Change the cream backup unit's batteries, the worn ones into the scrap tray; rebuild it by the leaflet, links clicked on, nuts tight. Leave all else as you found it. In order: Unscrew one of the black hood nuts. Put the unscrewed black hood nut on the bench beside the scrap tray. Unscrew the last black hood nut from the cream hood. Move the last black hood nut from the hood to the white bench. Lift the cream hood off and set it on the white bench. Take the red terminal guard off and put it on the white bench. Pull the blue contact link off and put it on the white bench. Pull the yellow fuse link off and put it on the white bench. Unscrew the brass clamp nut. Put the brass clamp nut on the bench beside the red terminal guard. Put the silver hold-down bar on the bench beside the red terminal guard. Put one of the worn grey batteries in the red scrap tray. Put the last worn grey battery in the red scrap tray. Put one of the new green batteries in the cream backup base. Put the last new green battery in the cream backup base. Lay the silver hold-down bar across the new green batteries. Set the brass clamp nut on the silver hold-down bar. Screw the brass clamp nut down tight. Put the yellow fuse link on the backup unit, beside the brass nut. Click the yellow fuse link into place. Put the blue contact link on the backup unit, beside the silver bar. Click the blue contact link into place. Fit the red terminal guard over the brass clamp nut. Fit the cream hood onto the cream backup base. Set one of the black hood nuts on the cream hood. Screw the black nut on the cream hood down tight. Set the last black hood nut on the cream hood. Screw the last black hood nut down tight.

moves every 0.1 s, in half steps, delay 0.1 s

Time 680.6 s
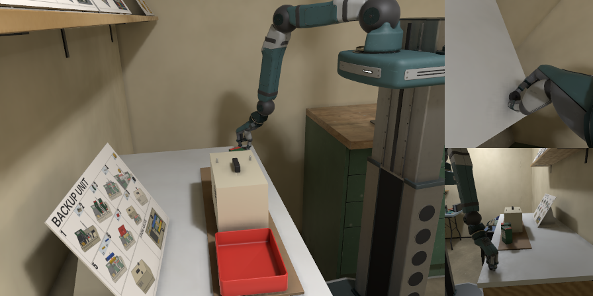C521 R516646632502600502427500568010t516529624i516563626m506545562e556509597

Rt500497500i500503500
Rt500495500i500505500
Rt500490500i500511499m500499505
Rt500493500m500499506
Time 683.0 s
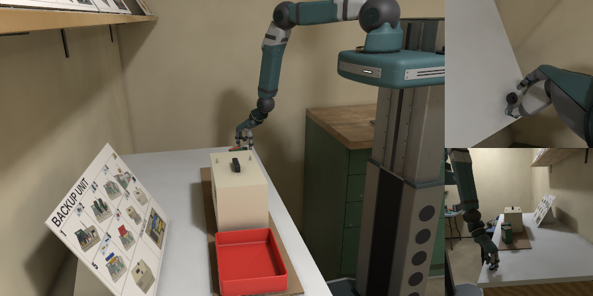C521 R517644632502600502427500568037t515511626i516584627m506544588e556506597

Ri504514497m500543516
Rm501523501
Rm501510499
Rm500507500
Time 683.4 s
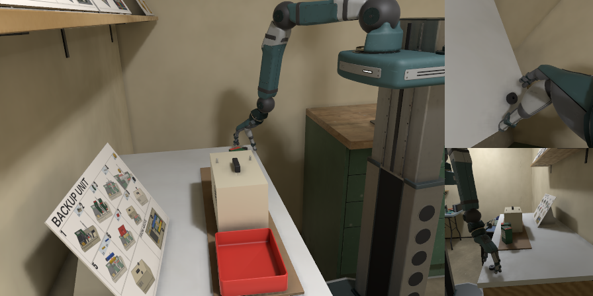C521 R517644632502600502427500568096t515488623i520604625m504600625e556506597

hold
hold
hold
R500482498
R500462494t500511502i501496501m500494500
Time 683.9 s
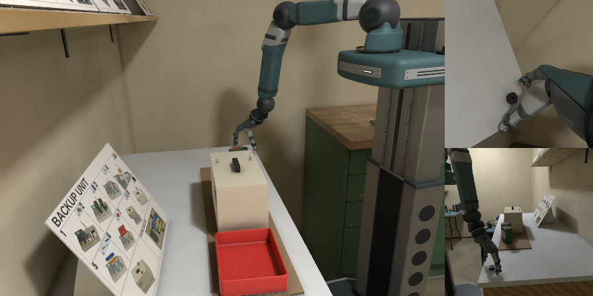C521 R517644632502600502427500568096t515488623i520603625m504607625e556506597

R497440476500498502500t500517502i501489501m500488500
R495428452498496502500t500515501i500491500m500488500
R492430426498492502500t500510500i500494499m500488500
R492442406496488502500t500509500i500494499m500488500
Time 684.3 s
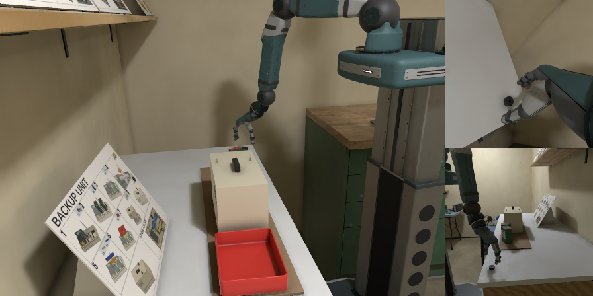C521 R516633628501600502426499567077t515503625i521593627m504596625e556495595

R492456396496486502500t500511500i500491500m500488500
R490462392496486502500t500511500i500490500m500488500
R488466388496484502500t500509500i500490500m500488500
R488468386496484502500t500508500i500490500m500489500
